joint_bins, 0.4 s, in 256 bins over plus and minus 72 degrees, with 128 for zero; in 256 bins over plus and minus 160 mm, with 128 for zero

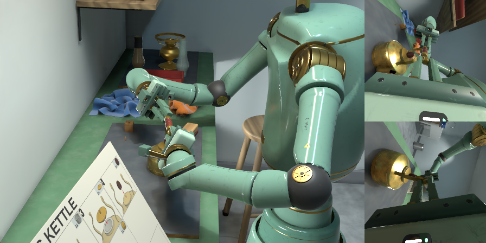R joints 47 0 -22 74 -129 126 124, 450 47 152, -50 85 -20, -49 -8 87, 14. L joints 22 62 -35 109 -39 55 -54, 425 171 152, 18 -98 0, -45 -8 89, 17. Torso joints 285. Base. Camera 360 1313 681, 3 -92 -39, -100 -5 4

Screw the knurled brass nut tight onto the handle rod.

128 128 128 128 128 128 128 0 141 135 110 128 144 125 206 0 128 128 128 128
